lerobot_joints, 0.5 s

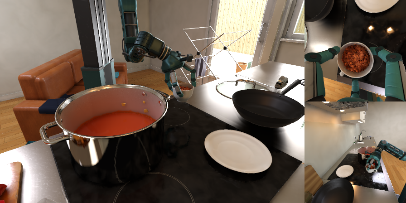R joints 65 12 105 59 -93 105, 385 -308 124, 40 -7 -91, -85 -39 -35, 80, tips 0 -52 152, 41 23 152, -40 23 152. Torso joints 832. Camera 370 -1003 420, -14 88 -46, 99 16 -1
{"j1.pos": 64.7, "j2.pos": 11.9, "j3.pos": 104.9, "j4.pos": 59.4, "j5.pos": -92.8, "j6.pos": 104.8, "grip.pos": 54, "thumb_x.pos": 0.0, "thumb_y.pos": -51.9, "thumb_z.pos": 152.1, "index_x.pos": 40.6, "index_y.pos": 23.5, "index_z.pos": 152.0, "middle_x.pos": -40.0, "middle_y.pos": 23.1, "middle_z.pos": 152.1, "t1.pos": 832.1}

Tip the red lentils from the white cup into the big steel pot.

{"j1.pos": 74.5, "j2.pos": 22.3, "j3.pos": 110.2, "j4.pos": 63.8, "j5.pos": -103.6, "j6.pos": 117.0, "grip.pos": 44, "thumb_x.pos": 0.0, "thumb_y.pos": -31.3, "thumb_z.pos": 148.3, "index_x.pos": 10.7, "index_y.pos": 6.1, "index_z.pos": 142.1, "middle_x.pos": -10.8, "middle_y.pos": 6.0, "middle_z.pos": 142.9, "t1.pos": 832.1}
